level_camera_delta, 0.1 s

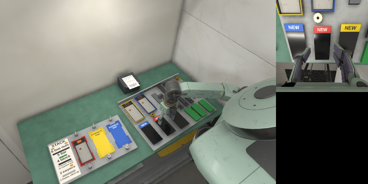R 196 942 672, 0 100 0, 83 0 57, 70. Base. Camera 1021, 3 73 68, 100 -4 0

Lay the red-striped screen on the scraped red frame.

R500504500 B500500500
